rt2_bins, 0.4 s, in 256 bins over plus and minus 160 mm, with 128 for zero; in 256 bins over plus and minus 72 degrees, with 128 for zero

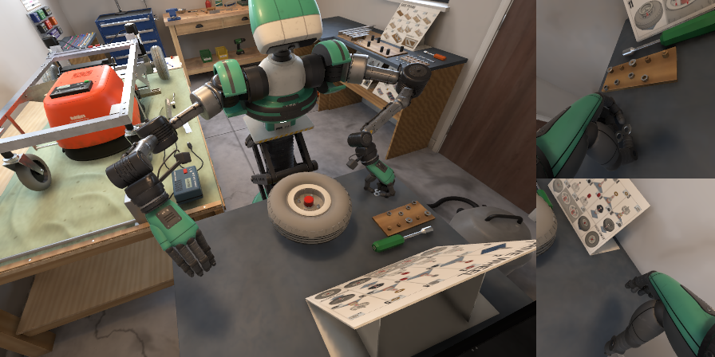R 583 -436 194, 0 0 -100, 89 46 0, 95, tips 15 -8 124, 21 102 126, 4 102 125, -12 103 122, -27 100 104. L 473 186 -5, 1 0 -100, -82 -57 0, 9, tips 18 -30 106, 18 -64 107, 6 -43 74, -10 -40 66, -22 -39 59. Base. Camera 939 -349 690, -70 20 -69, 34 94 -7

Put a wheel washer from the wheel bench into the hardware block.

0 128 128 128 128 128 128 2 128 128 128 128 128 128 128 128 128 128 128 128 128 128 128 128 128 128 128 128 128 247 128 127 128 129 132 128 128 128 128 128 128 128 128 128 128 128 128 128
